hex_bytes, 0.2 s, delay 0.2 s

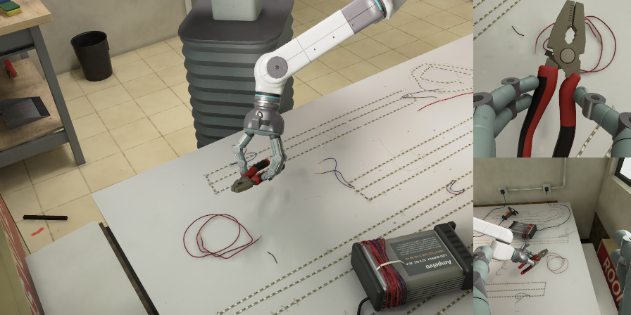R -284 301 1094, 48 38 -79, -86 0 -52, 126, tips 0 -75 146, 12 74 147, -12 74 147. L -10 765 885, -20 81 -55, -94 1 35, 39, tips 0 31 145, 12 -22 146, -12 -28 146. Camera 875, -5 63 78, 100 7 0

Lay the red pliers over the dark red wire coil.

8007FF8008008008000008008008008008008008008008009858A099780170C81FCDE800800800800800800800800800
